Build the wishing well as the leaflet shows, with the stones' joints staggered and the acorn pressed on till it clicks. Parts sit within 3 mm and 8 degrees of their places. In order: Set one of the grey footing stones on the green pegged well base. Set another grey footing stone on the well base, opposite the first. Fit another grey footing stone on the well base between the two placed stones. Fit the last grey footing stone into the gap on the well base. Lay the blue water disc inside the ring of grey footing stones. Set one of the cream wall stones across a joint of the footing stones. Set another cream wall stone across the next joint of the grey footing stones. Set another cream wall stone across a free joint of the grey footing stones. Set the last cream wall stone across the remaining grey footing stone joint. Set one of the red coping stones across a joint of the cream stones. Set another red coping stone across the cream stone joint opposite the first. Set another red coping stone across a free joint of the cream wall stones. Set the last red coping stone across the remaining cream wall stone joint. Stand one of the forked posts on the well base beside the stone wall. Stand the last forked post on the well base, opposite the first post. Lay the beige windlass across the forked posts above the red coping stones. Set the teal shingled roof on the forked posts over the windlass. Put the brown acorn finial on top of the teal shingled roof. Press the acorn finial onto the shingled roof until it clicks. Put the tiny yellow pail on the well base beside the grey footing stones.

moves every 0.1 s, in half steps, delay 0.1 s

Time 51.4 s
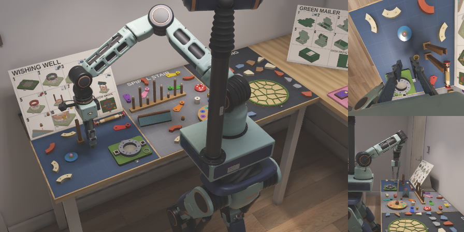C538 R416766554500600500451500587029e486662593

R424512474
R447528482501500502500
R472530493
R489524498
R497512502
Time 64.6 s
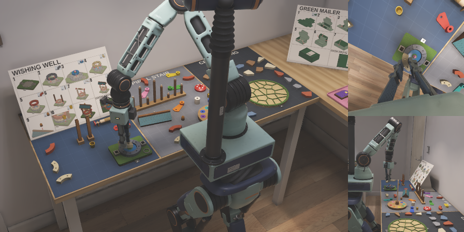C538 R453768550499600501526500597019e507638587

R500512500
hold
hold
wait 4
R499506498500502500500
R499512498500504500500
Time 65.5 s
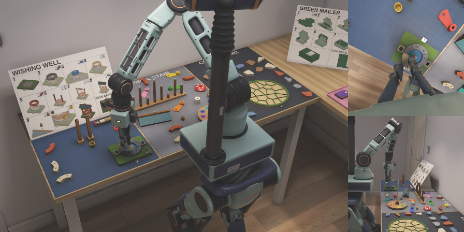C538 R453770550499600500526500597019e505639587

R497516500
R498516501
R500514500
R502510499
R500510500
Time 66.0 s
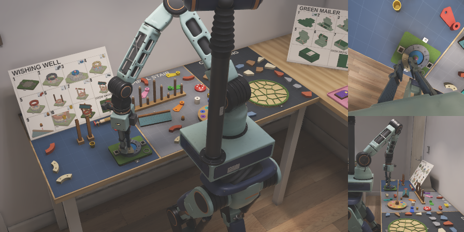C538 R453774550499600500528500596019e502641586

R500508500
hold
R500500500
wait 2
R500500500500500500510
R500500500500500500506
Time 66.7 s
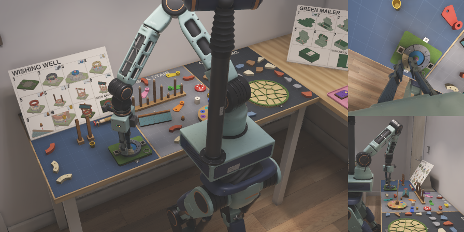C538 R453775550500600500528500596019e501642586

hold
hold
hold
hold
R500490500
R499476498
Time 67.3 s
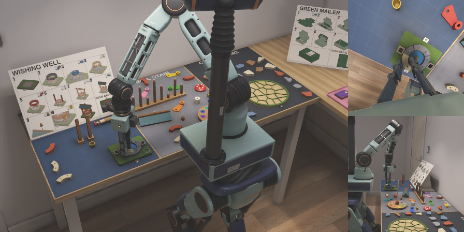C538 R453775550500600500528500596026e501642586

R491456494500496500500
R479446488500490500508
R454462474500480500500
R433486463499470498500e451538504
R422500455500464497500e434552501
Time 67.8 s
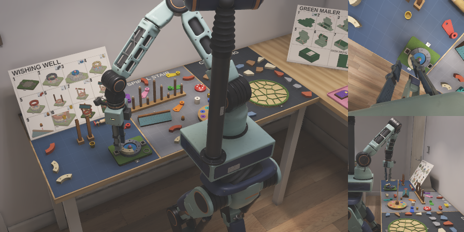C538 R446765546499600500517500599034e504639585

R422504455500464500500e437552492
R425502456500464500500e441548484
R424502457500464500500e443548480
R422502455500464503500e445550476
R425504456500464503500
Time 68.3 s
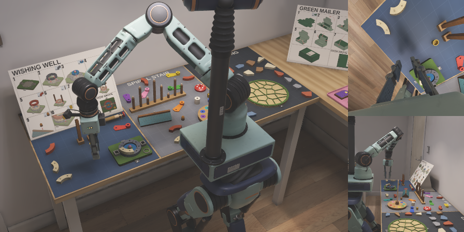C538 R425765534501600500483500598034e486653583

R424502457498464501500
R424502457500464500500
R426504457501466502500
R430506459500468503500
R446518470500474503500
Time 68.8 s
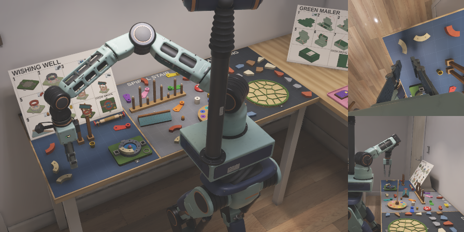C538 R404766523501600500451500587034e472668572

R464532482500482503500e475542476
R482532489e486530491
R492522496e493516498
hold
R500502500500500500500
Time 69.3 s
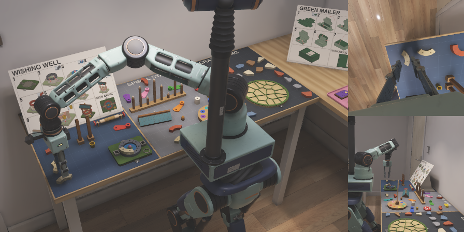C538 R397772519500600500442500581034e466677566

hold
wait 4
R500512500
R498522501
R498534501
R498538501
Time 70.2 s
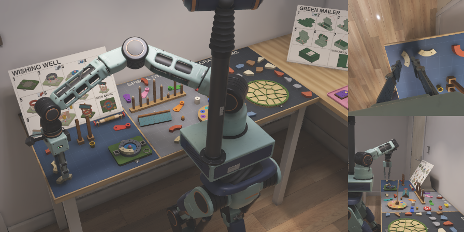C538 R397775519500600500442500581034e466679566

R498530501
R498520501500500500467
R500510500
R500504500
hold
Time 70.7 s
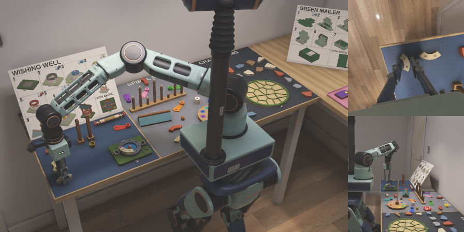C538 R397782519500600500442500581024e465682565

hold
hold
hold
hold
R500488500
R501474502
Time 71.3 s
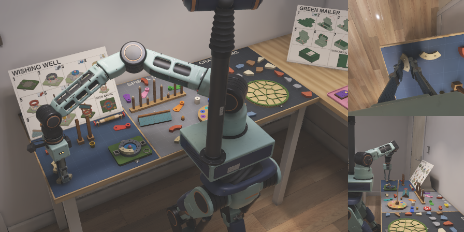C538 R397782519500600500442500581019e465682565

R509454508500496500500
R521442519500490500500e520462530
R546450538500482500500e534452557
R570472558500474500500e547450574
R580484568499470498500e555454581
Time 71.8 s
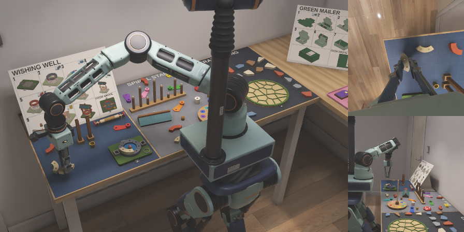C538 R402770523499600500436499577019e470673572

R582486571500468497500e559460576
R581488569500468497500
R583490568500468497500
R583488568500468497500
R581488569500468497500e574476563
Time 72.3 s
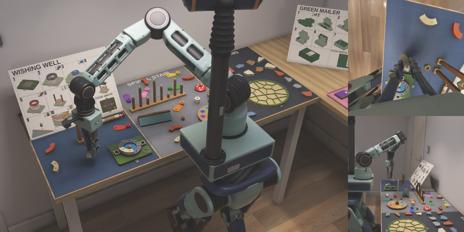C538 R424767542499600500416499555019e487661592

R580488568499468498500
R574492563499470498500
R558508549500478497500
R539524533500486497500
R519528519500492497500
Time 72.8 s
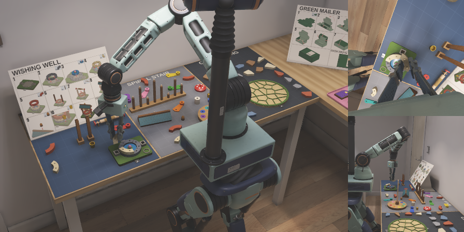C538 R445765558499600500405499530019e507655606

R508522507e494514509
R500512500
hold
R500500500
hold
hold
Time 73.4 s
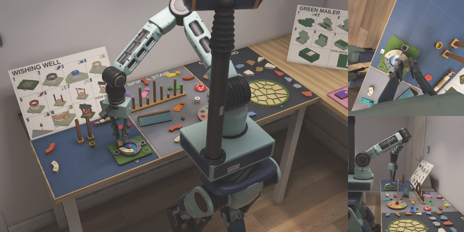C538 R447770561500600500404500527019e507657608

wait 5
R500508500
R500516500
R500518500
R499514498
R499512498
R500510500
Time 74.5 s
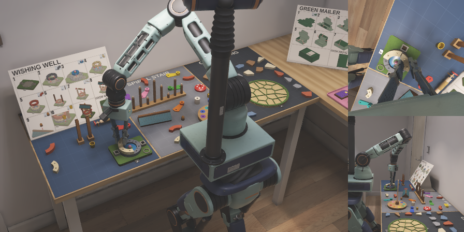C538 R447773560500600500404500527019e505658608

R501508502
R500508500
hold
hold
hold
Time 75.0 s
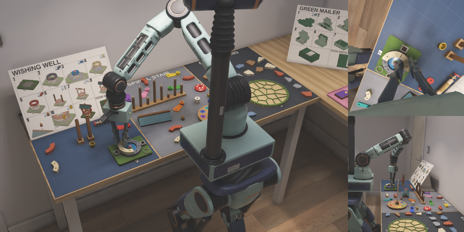C538 R447775560500600500404500527019e504659608

R500500500500500500510
R500500500500500500507
hold
hold
hold
hold
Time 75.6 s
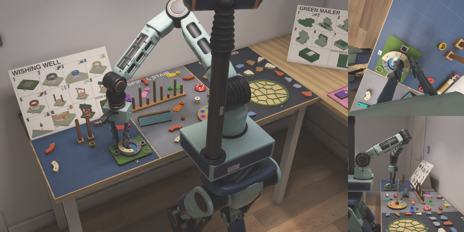C538 R447775560500600500404500527027e504659608

R500488500
R499474498500498500500
R488456494500496500500
R471446487500492500507e498492491
R440462472500482500500e464516485
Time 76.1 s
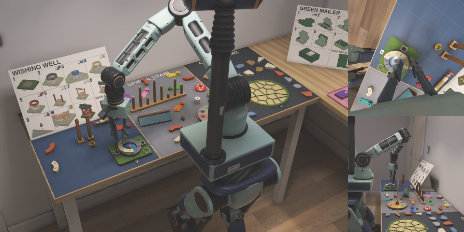C538 R445768560500600500403500525027e506657607

R412488461500474500500e433536473
R400502455500470500500e418546463
R402504455500470500500e422548458
R401502456500470500500e424550451
R401504456501470502500e430550445
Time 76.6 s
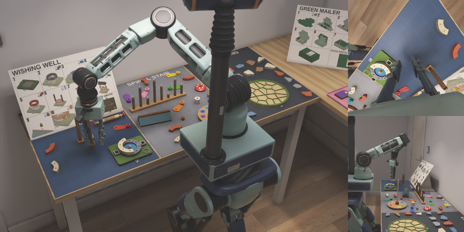C538 R421765549501600500400501500034e490666600

R401504456500470503500
R400502455500468503500
R401502456500470503500
R408506459500472503500
R429520471502478503500
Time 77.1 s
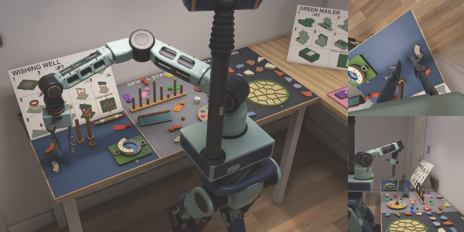C538 R394766538501600499404501472034e471680581

R453532480502486503500
R473532490
R489524498500498503500e496518498
R498512501e499514508
Re500504507
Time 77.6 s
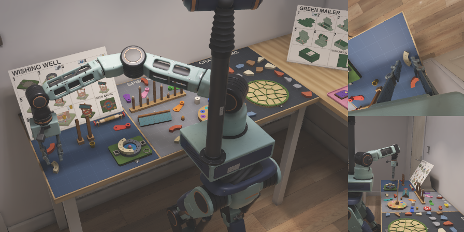C538 R385772534501600500407501463034e464689569

R500500500
hold
hold
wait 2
R500510500500498500500
R498522501500496500500
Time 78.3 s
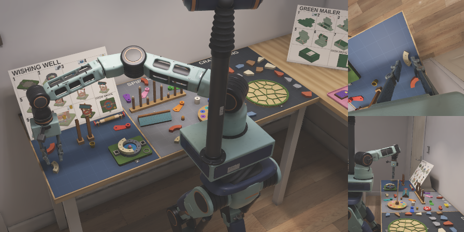C538 R385772534500600500407500463034e464690570

R497534500500496500500
R497538500
R500530500
R500520500500500500467
R501510502
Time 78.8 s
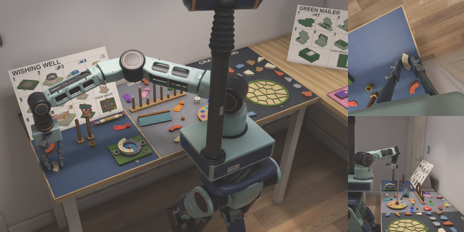C538 R385780534500600500408500461034e463694569

R500504500
hold
hold
hold
hold
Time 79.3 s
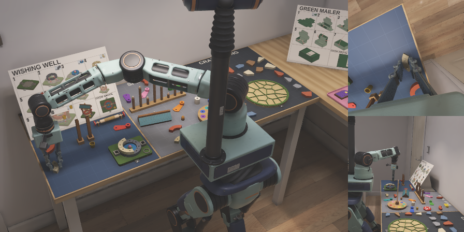C538 R385782534500600500408500461020e463694569

hold
R500488500
R501472502
R514450505500502500500
R532440509500508500500
R563452518500516500500e536446565
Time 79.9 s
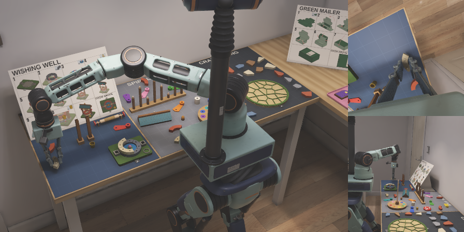C538 R387774535500600500407500462019e464690571

R592474527500522500500e550446585
R607488533499526498500e559446586
R611488532498528497500e562444574
R607490530498528497500e562446561
R607490530500526497500e566448553
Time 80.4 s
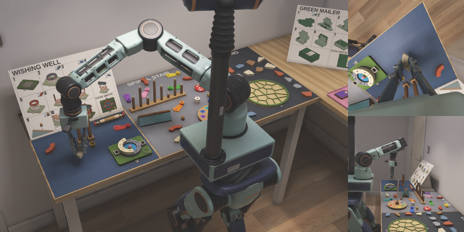C538 R413768542499600500401499484019e478674591

R608490532500526497500e569448546
R607490530500526497500e572448541
R609488529498528497500e577448537
R607490530498528497500e580452531
R604490530499526498500e582452524
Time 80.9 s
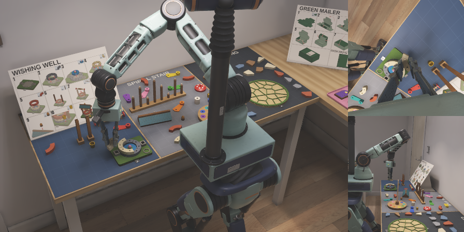C538 R442765550499600499400499509019e498659603

R599492529500524497500e580456518
R578506522500520497500e556472511
R556524516499514498500
R529528509499508498500
R510524503
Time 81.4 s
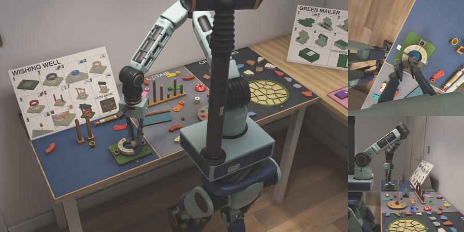C538 R464767556500600499404500527019e516649607

R500514500
hold
hold
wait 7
R500508500
R502516499500502500500
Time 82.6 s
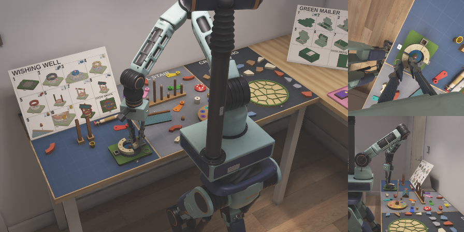C538 R464770556500600499404500528019e515650608

R502520499
R499518498
R500514500
R500510500
R500510500
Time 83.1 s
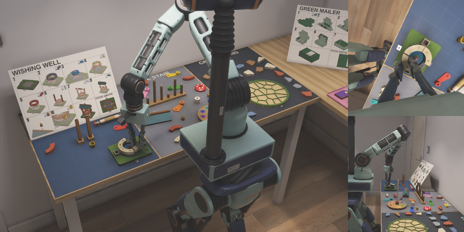C538 R464774556500600499404501528019e512652608

R500508500
R500504500
hold
hold
R500502500500500500510
R500502500500500500506
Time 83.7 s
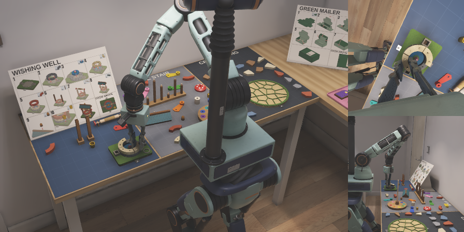C538 R464775556500600499404501528019e512653608

hold
hold
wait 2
R500490500
R501476502
R506458508500504500500e533478501
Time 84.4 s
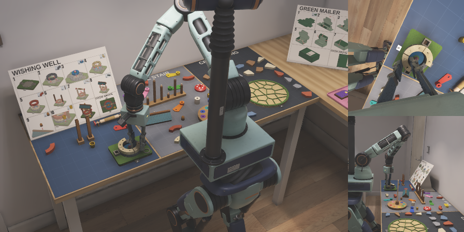C538 R464775556500600499404501528026e512653607

R514450519500512500508e551472502
R530466537500522500500e564472505
R544494552500530500500e566478509
R548508562500534500500e566482509
R549512563502536499500e565484504
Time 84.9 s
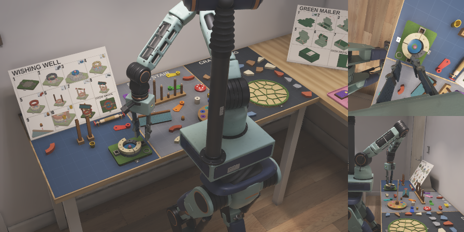C538 R470767563500600499409500542034e526646608

R549512563502536499500e563486501
R548512562502536499500e559488499
R545512561502536499500e554488500
R540512558500532500500
R536512548500526500500
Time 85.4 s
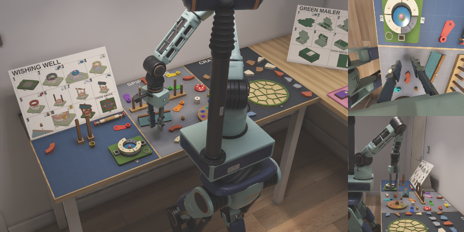C538 R483770580500600500429500570034e543642609

R531510535502520499500
R521508522502514499500
R515506514502510499500
R508502507
hold
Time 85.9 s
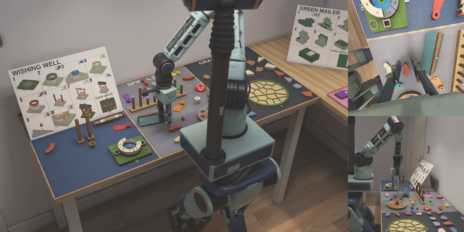C538 R491772588500600500442500582034e550641608

hold
B499499500
B491496500
R502500499 B478490500
B465485500
B460483500
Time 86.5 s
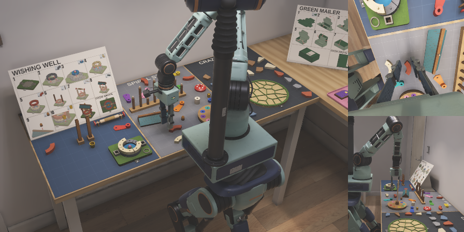C538 R494772586500600500443500582034e554641605

B465486500
B479491500
hold
hold
hold
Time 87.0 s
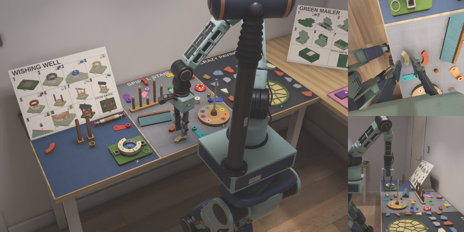C538 R508772576500600500443500582034e566641595

hold
hold
hold
hold
R500502497
hold
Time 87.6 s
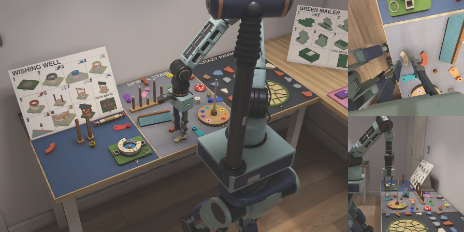C538 R507772576500600500443500582034e566641596

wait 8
R499500498
hold
hold
hold
R500510497
